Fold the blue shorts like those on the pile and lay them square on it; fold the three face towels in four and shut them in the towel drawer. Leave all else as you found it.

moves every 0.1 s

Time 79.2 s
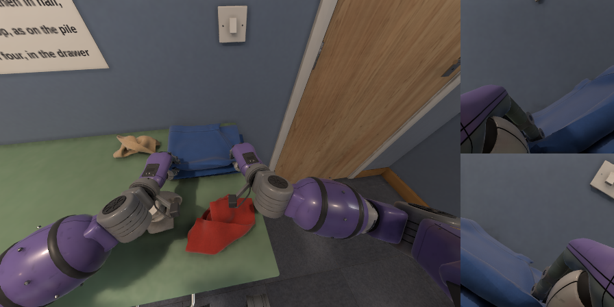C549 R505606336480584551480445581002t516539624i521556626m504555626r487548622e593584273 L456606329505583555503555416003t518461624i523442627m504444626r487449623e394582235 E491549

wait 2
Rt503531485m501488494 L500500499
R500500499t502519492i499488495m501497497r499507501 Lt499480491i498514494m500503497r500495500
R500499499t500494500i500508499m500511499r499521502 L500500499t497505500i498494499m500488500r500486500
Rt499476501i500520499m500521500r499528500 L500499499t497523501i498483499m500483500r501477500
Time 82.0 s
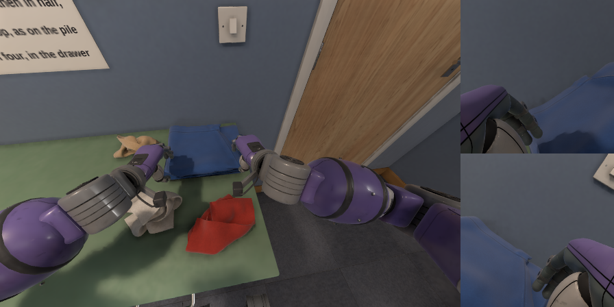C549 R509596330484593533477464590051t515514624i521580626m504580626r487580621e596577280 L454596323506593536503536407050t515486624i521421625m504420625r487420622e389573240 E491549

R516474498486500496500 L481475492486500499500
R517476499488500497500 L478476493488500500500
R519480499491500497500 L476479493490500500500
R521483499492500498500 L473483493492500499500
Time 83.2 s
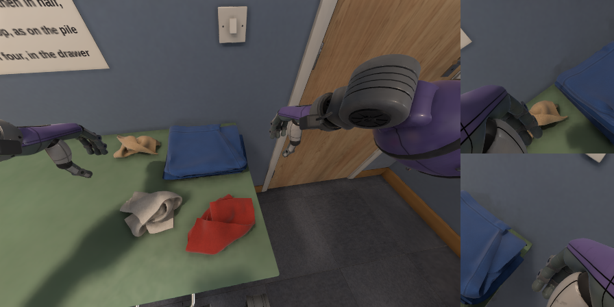C549 R536576326492600502475496597051t515514624i521580626m504580626r487580621e613554276 L418576312507600504504504400050t515486624i521421625m504420625r487420622e376538221 E491549

R521495499497500499500 L468495494
R522496499 L467496494498500500500
R521497498 L467497494
R520497498499500500500 L468498494499500500500e502486485
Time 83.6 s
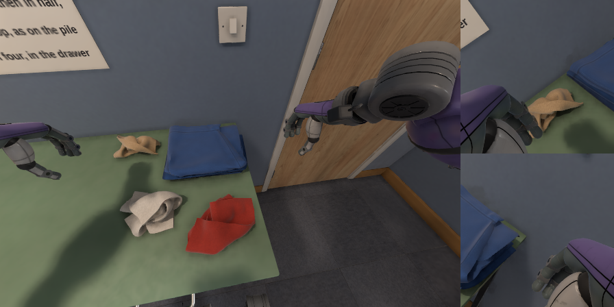C549 R545574326493600499475499597051t515514624i521580626m504580626r487580621e619547267 L403574309507600501503501400050t515486624i521421625m504420625r487420622e376527213 E491549

R517499499 L474499495e502492489
R512500500 L481499498e502492494
R506500500e503494495 L491501499e500496497
Re501496499 Le499500499
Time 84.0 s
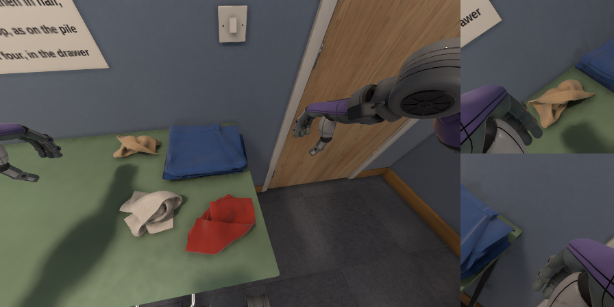C549 R550573325493600498475500597051t515514624i521580626m504580626r487580621e622542262 L395574308507600500503500400050t515486624i521421625m504420625r487420622e377524210 E491549

L499499500
hold
L502500500t500497500i500503500m500503500r500503500
L510501499500501500500t500495500i500505500m500505500r500505500
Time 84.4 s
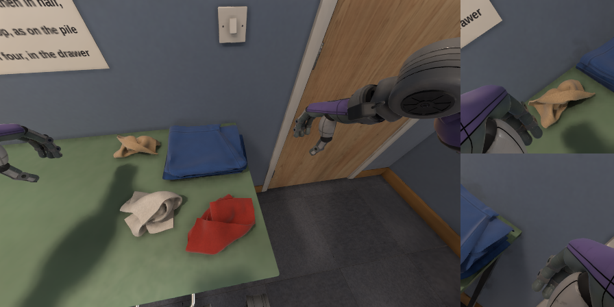C549 R550574325493600498475500597051t515514624i521580626m504580626r487580621e622541262 L395574308507600500504500400050t515486624i521421625m504421625r487421622e377524210 E491549

L519502499500503501500m500505500r500505500
R501501500 L531504499500505501500t500496500i500505500m500505500r500504500
R502501500 L540505498500507502500t500500501i501500500m500501500
R503500500 L544506498500508502500t501493499i500504499m500502499r500502500
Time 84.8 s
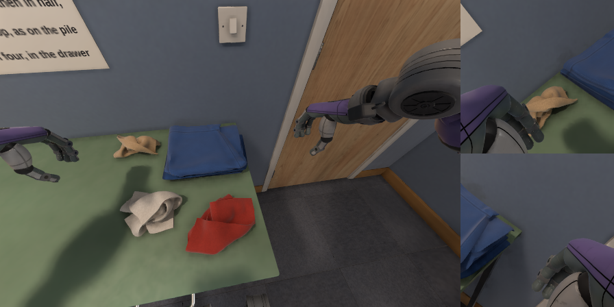C549 R551574325493600498475500597051t515514624i521580626m504580626r487580621e622541261 L407575307505600500496500400039t515481624i521427625m504427625r487426622e376527213 E491549

R503500500 L544506498500508502500t500499500i500501500m500501500
R504500500 L544506498500508501500t500495499i500503500m500502500
R505500500 L543506498500508501500t501489498i500506499m500504499
R505499500 L544507498500508501500t500501500i500499500m500500501
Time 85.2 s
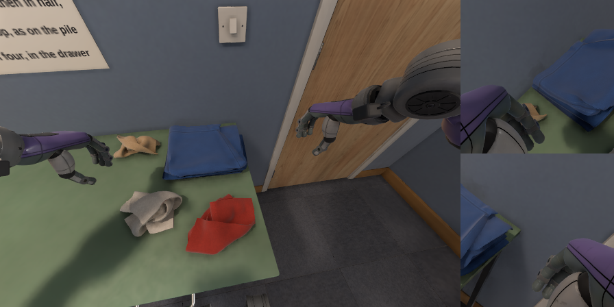C549 R553574325493600498475500597051t515514624i521580626m504580626r487580621e623539259 L427578306502600500484500401031t515476624i521430625m504429625r487427622e376539223 E491549

R506500500 L543507499500508501500m500499501
R507500500 L544507499500509501500i500496501
R507500500 L543507498500509501500m500499500
R507500500 L544508498500508501500
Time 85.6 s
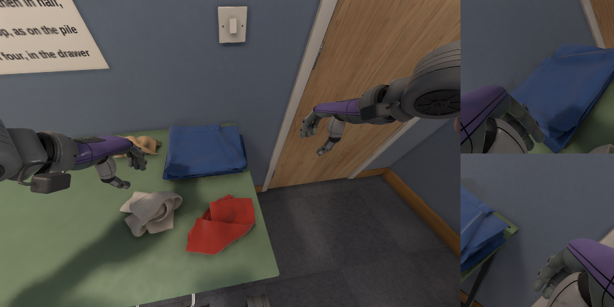C549 R555574325493600498475500597051t515514624i521580626m504580626r487580621e624536256 L446581305501600500472500404036t515479624i521428625m504428626r487427622e380553238 E491549

R507500500 L543508498500508500500
R508500500 L544508499500509500500e521522537
R510500499 L544508499500509500500e524519537
R512500499 L544507499500509500500
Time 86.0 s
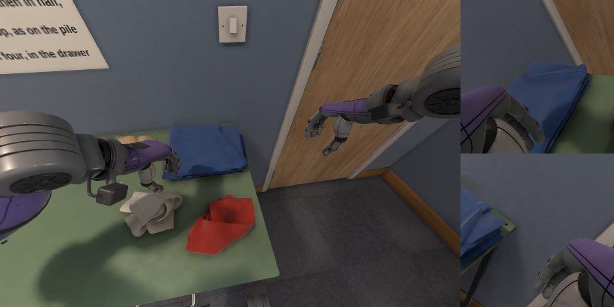C549 R559573325493600498475500597051t515514624i521580626m504580626r487580621e625531252 L465584304500600500460500408036t515479624i521428625m504428626r487427622e390563254 E491549

R513500500 L543507498500509500500
R515500500 L543507498500510500500
R517500500 L543507499500510500500
R519500500 L542508499500509500500
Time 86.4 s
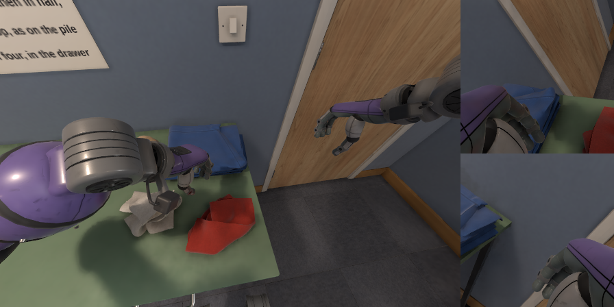C549 R566573325493600498475500597051t515514624i521580626m504580626r487580621e626524246 L484588303499600500447499415036t515479624i521428625m504428626r487427622e404570268 E491549

R520500500 L543509499500509499500
R521500499 L542511499501509499500
R523500498 L542514500501509500500
R523500497500501500500 L538518500500507500500
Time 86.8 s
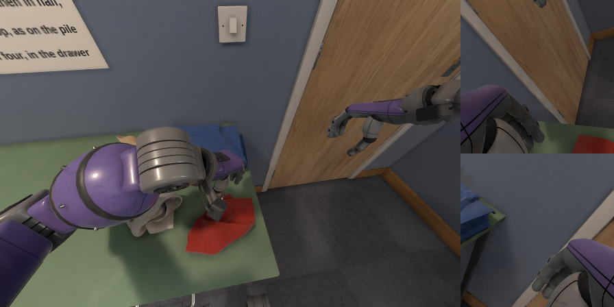C549 R575573324493600498475500597051t515514624i521580626m504580626r487580621e626516239 L502593303499600500436500423036t515479624i521428625m504428626r487427622e418575276 E491549

R523500496 L535522500500506499500e524510506
R519500496 L525521500500504499500
R513500496 L516518501500502500500
R506499498 L507511501
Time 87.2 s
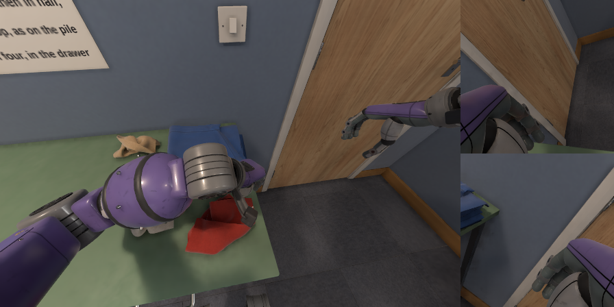C549 R583574322493600498476500597051t515514624i521580626m504580626r487580621e624511234 L514601303499600500431499428036t515479624i521428625m504428626r487427622e427579278 E491549

L501503500
R500500500 L500500500
hold
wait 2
L500502500
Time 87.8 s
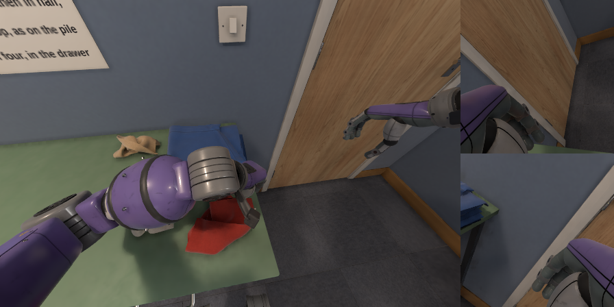C549 R583573322493600498476500597051t515514624i521580626m504580626r487580621e624511233 L515602303500600500431500428036t515479624i521428625m504428626r487427622e427580278 E491549

L500505501
L500508501
L501510501499500501500
L501512501
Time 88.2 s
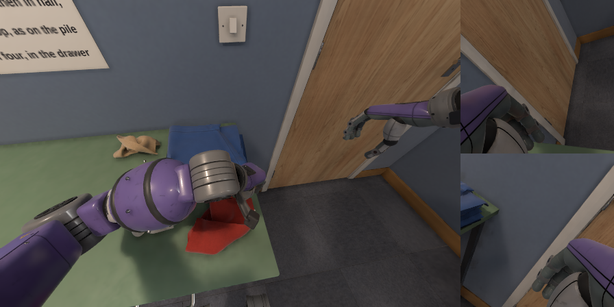C549 R583573322493600498476500597051t515514624i521580626m504580626r487580621e624511233 L515605304499600499431499427036t515479624i521428625m504428626r487427622e427581277 E491549

L501512501499501501500
L500512500
L500511500499500501500
L500511501
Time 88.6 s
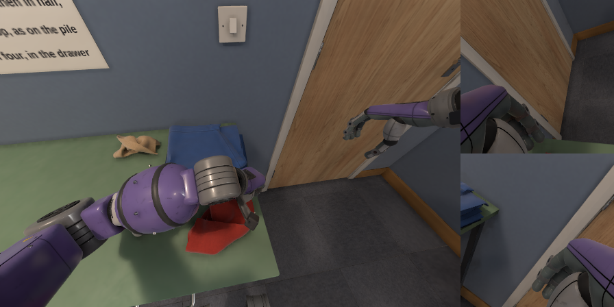C549 R583573322493600498476500597051t515514624i521580626m504580626r487580621e624511233 L515611304498600498431497428036t515479624i521428625m504428626r487427622e428583275 E491549

L501511500
L500512500
L500512500
L500509500
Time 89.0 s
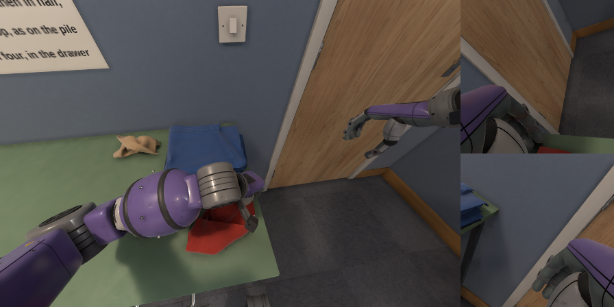C549 R583573322493600498476500597051t515514624i521580626m504580626r487580621e624511233 L515616304497600497431496428036t515479624i521428625m504428626r487427622e427585274 E491549

L500506500
hold
Lt500499501
Lt501499501
L499504500
Lt501497500i500502500m500504499r500503500
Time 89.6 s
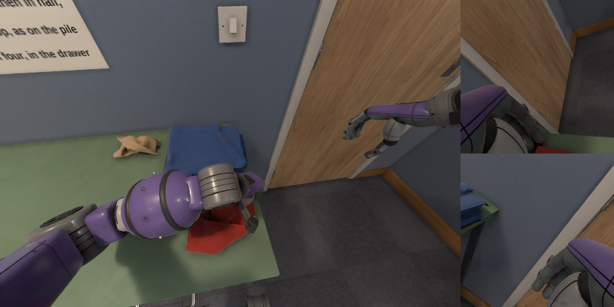C549 R583573322493600498476500597051t515514624i521580626m504580626r487580621e624511233 L515616304497600497431496428037t514479624i521428625m504428626r487427622e428585274 E491549

L498504499t501495500i500505500m500506500r500505500
L498504498r500505500
L497504497t500495500i500505500m500505500r500505500
L497504497t500495500i500505500m500506500r500505500
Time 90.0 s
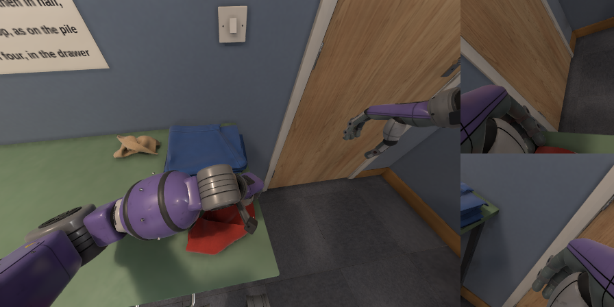C549 R583573322493600498476500597051t515514624i521580626m504580626r487580621e624511234 L515616303497600497431496428028t515476624i521433625m504434626r487433622e427585273 E491549

L497504498t500496500i500505500m500506500r500505500
L497504498t501496500i500505500m500505500r500505500
L497504497t501496500i500505500m500506500r500505500
L497504497t500496500i500505500m500506500r500505500
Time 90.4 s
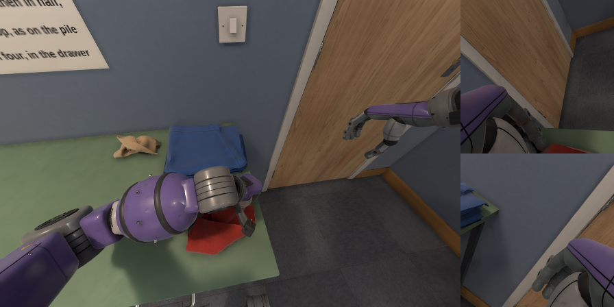C549 R583573322493600498476500597051t515514624i521580626m504580626r487580621e624511233 L514616302497600498431496428016t515470624i521439625m504440626r487439622e426585272 E491549

L497504497i500505500m500506500r500505500
L497504498t500497501i500505500m500506500r500505500
L497504498t501497501i500506500m500506500r500505500
L497504498t501497501i500506500m500506500r500505500
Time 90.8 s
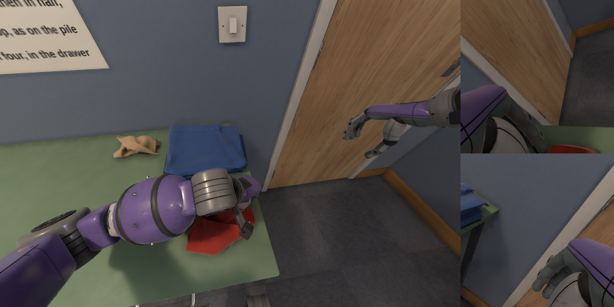C549 R583573322493600498476500597051t515514624i521580626m504580626r487580621e624511233 L513616301497600498431497428005t515465624i521444626m504447626r487445622e425585272 E491549

Lt500496500i500507499m500507499r500506500
Lt500495500i500508498r500506500
Lt500499500i500505499m501504498r500505500
Lt502486495i499510496m501508495
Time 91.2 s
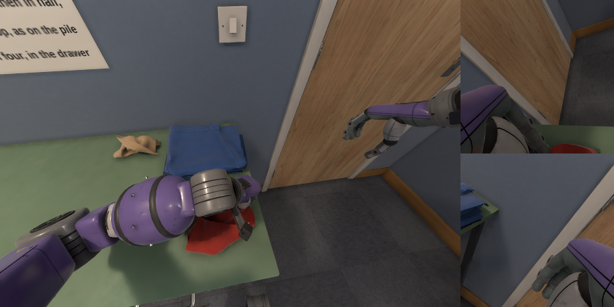C549 R583573322493600498476500597051t515514624i521580626m504580626r487580621e624511233 L512616301498600498431497428001t515464625i522447626m503448628r487452622e424585271 E491549

L498505499t503473489i498517493m502513494
Lt505465483i497522490m502515492
Lm501515492
Li496515492
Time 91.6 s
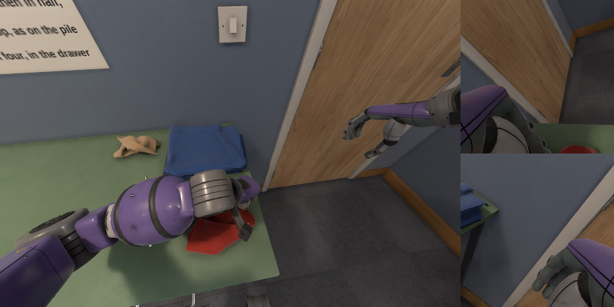C549 R583573322493600498476500597051t515514624i521580626m504580626r487580621e624511234 L512616301498600498431497428000t514459624i521456624m502448628r487453622e424585271 E491549

Lt505469484i497515492
hold
L499502500
L499499499500500499500t505468484
L498494499501500499500
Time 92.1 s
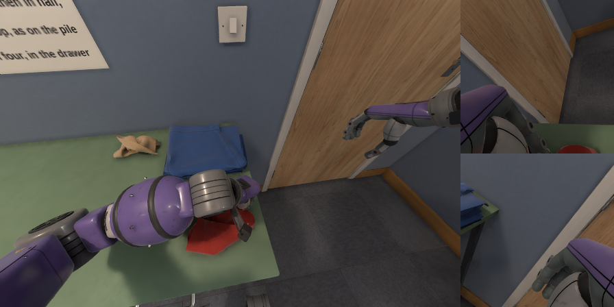C549 R583573322493600498476500597051t515514624i521580626m504580626r487580621e624511233 L512616301498600498431497428000t515459624i522454624m503448628r487453622e424585271 E491549

L497488498502500499500e495495502
L496485498502500498500e494493503
L496485497502500498500
L496485497502499498500
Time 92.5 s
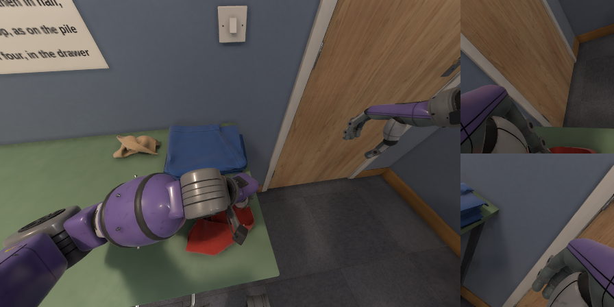C549 R583573322493600498476500597051t515514624i521580626m504580626r487580621e624511233 L511610300500600501431501428000t514458624i522454624m503448628r487453622e422583272 E491549

L496485497
L496485497501498499500
L495485497502497498500
L494486497502497498500
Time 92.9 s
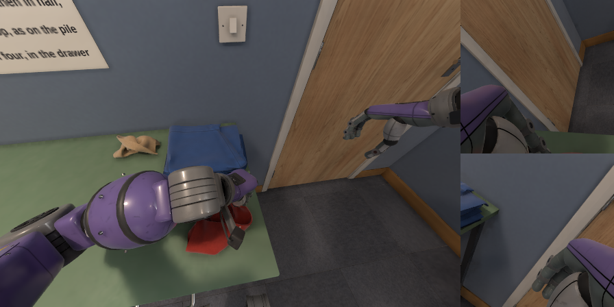C549 R583573322493600498476500597051t515514624i521580626m504580626r487580621e624511233 L509604299503600503433504426000t514458623i522454624m503447628r487453622e420582272 E491549

L494486496501496499500
L495485496501496499500
L495486496502496499500
L494489497501496499500
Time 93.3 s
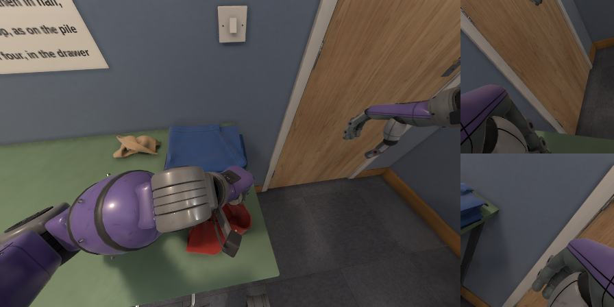C549 R583573322493600498476500597051t515514624i521580626m504580626r487580621e624511233 L506597297505600506438508422000t512455623i522454624m504450627r487453622e419581272 E491549

L495491497501497499500t507473485
L498495498501498500500
L500498499500499500500
hold
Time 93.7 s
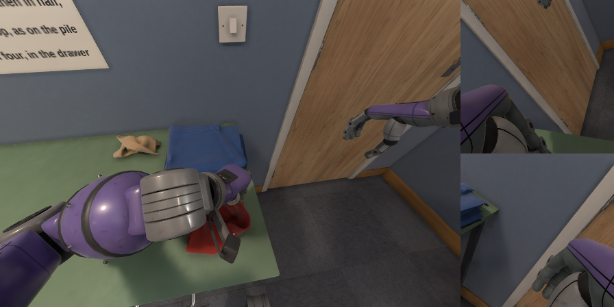C549 R583573322493600498476500597051t515514624i521580626m504580626r487580621e624511233 L505595296505600507440509420000t512455622i522454624m504450627r487453622e419581272 E491549

hold
hold
L500500501
L500500502 B498500500
L499500504 B497500500
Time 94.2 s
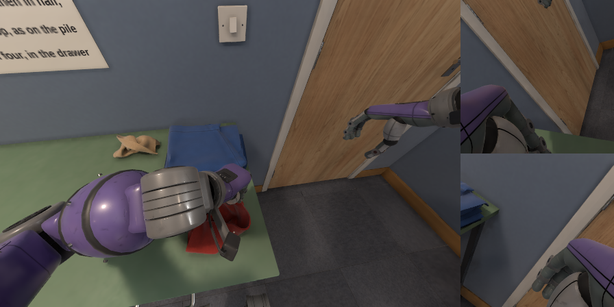C549 R583573322493600498476500597051t515514624i521580626m504580626r487580621e624511233 L505595297505600507440509420000t512455622i522454624m504450627r487453622e419581272 E491549

L499500505 B495500500
L500500506 B494500500
L500500507 B492501500
L499500509 B491501500
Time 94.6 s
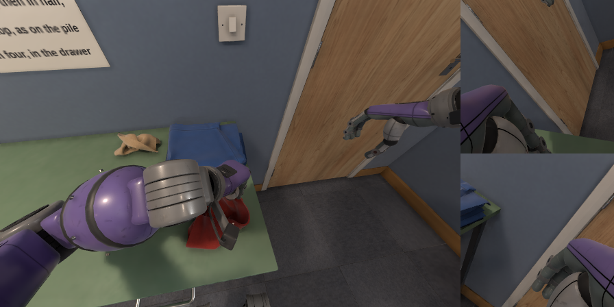C549 R583573322493600498476500597051t515514624i521580626m504580626r487580621e624511234 L505595300505600507440509420000t512455622i522454624m504450627r487453622e419580273 E491549

L498500511 B489501500
L499499511e498494503 B488501500
L500500513 B487501500
L499500513 B486501500
